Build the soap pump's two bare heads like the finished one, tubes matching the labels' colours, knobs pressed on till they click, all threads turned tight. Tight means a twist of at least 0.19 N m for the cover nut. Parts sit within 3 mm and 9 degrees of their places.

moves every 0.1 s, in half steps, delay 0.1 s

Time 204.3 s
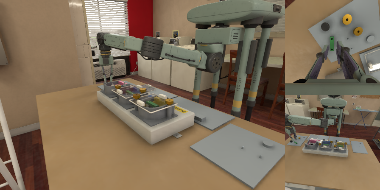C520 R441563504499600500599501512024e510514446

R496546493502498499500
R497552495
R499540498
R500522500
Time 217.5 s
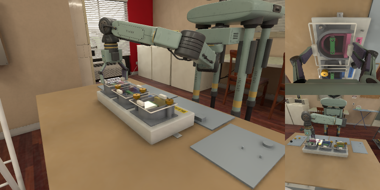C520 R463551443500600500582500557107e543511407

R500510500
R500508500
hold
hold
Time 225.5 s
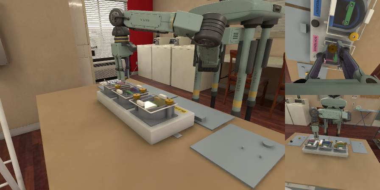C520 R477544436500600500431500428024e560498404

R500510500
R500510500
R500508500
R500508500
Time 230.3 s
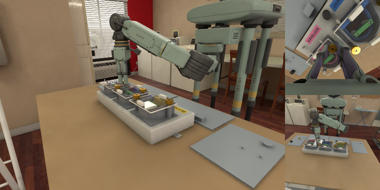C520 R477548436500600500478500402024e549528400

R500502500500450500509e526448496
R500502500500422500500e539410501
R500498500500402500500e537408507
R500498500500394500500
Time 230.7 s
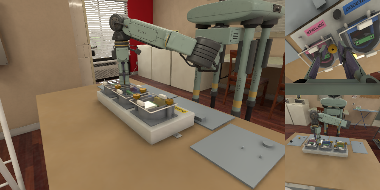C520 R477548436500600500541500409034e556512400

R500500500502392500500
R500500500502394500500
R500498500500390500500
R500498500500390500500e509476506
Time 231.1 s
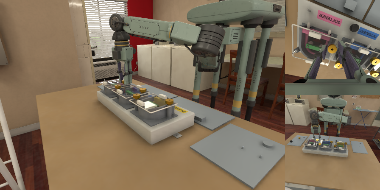C520 R477548436500600500590500457033e558505402

R500500500500390500500
R500498500500390500500
R500498500500392500500e503490503
R500498500500390502500e502498500
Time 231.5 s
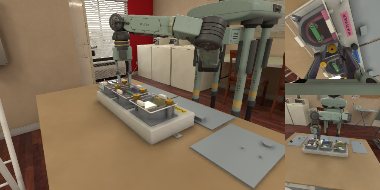C520 R477547436500600500588500547033e560501403

R500502500500390500500e499508498
R500500500500394500500e500500500
R500500500500394500500e501492502
R502498500500390500500e500500500
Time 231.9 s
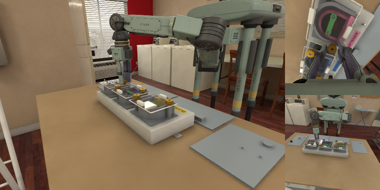C520 R477547436500600500537500593033e560500403

R500500500500390500500e499506498
R500500500500392500500e501496502
R500500500500392500500e500500500
R500500500500392500500e500500500
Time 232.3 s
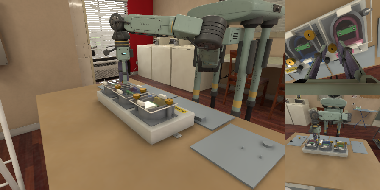C520 R477547436500600500457500590033e560501403

R500500500500392500500e499504498
R500498500500390500500
R500500500500390500500e500502500
R500500498500392500500e498504500
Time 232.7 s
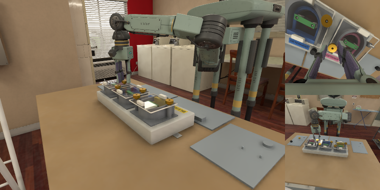C520 R477547436500600500405500531033e560500403

R500500500500390500500e497510497
R500498500500394500500
R500500500500398500500e504482507
R500500500500412500500
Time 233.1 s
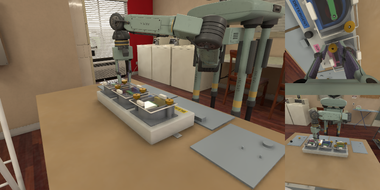C520 R477547436500600500416500445033e560499404

R500500500500440500484
R500500500500490500500
R500500500500538500500
R500500500500574500500
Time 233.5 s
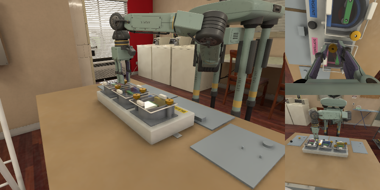C520 R477547436500600500414500448025e561498404

R500500502500600500500
R500500502500608500500
R500500502500610500500e487542486
R501500502500614500490
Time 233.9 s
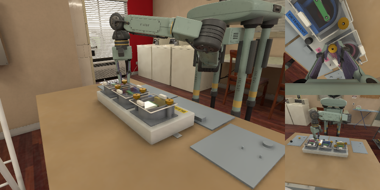C520 R477547436500600499403500526024e558505402

R501500502502612499500
R501500502500612498500
R501500502500612500500e500502500
R501500502500610498500
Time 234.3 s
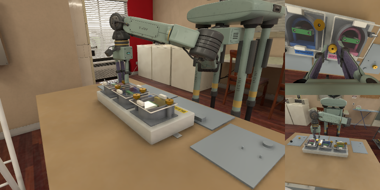C520 R476547436499600500455500589024e557510401

R501500502500614498500e500498500
R501500502500610498500e502494500
R501500502500610500500e500500500
R501500502500610498500e502498500
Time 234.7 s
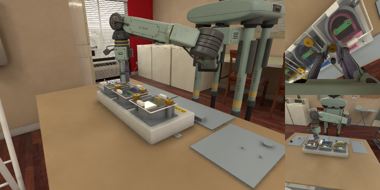C520 R476547436499600500535500594024e557510401

R501500502500612498500
R504500501500612500500e502498500
R504500501500610500500e504492501
R502500500500610500500
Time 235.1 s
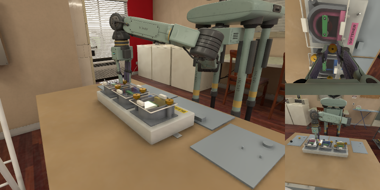C520 R476547436500600500593500536024e557509401

R502500500500610500500e500498500
R502500500498610500500
R502500500498610500500e504494501
R502500500500608500500e504492501
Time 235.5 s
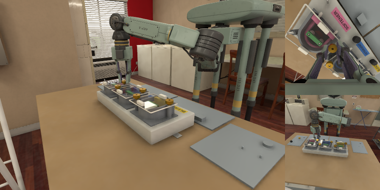C520 R476547436500600500590500456024e557510401

R502500500500610500500
R502500500500612500500e502498500
R502500500500610500500e501494502
R502500500500610500500
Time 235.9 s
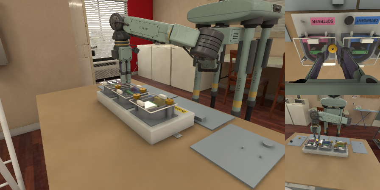C520 R477547436500600500537500407024e557510401

R500500500500606500500
R500500500500586500500
R500500500500562500500
R500500500500534500500
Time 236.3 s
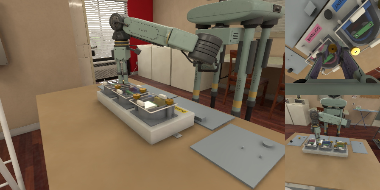C520 R477547436500600500473500404024e555514400

hold
hold
R500500500500476500510e511468505
R500500500500450500509e517452508
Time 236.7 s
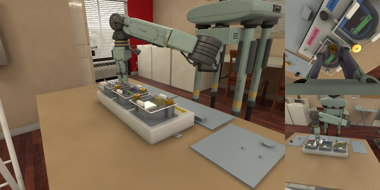C520 R477547436500600500475500403024e556512400

R500500500500422500500
R500500500500400500500
R500500500500390500500e507480506
R500500500500388500500
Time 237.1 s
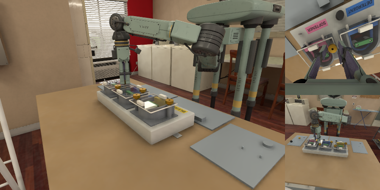C520 R477547436500600500542500409033e558505402

R500500500500388500500
R500498500500388500500
R500500500500390500500e505488503
R500500500500390500500e499510496
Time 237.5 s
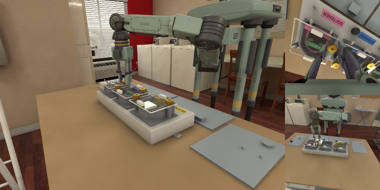C520 R477547436500600500598500481033e560500403

R500500498500388500500
R500500500500390500500e500502498
R500500500500392502500e500502498
R500502500500390500500e499510496
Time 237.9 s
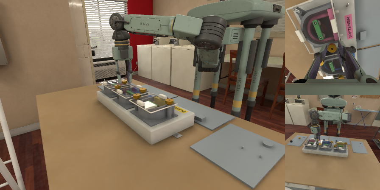C520 R477548436500600500586500551033e560501403

R500500500500388500500
R500500500500388500500e502498500
R500498500500386500500e502498500
R500500500500388500500e500504498
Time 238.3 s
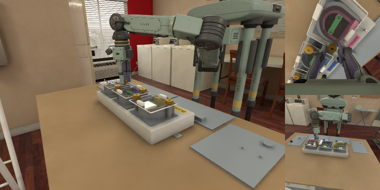C520 R477547436500600500508500600033e560501403

R500500500500392500500e498502500
R500500500500390500500e500504498
R500500500500390500500e500502500
R500500500500390500500e501494502
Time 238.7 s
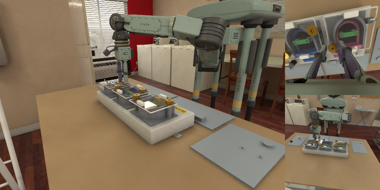C520 R477548436500600500432500573033e560501403

R500500500500388500500e500498500
R500500500500388500500e500500500
R500500500500388500500e499506498
R500500500500390500500
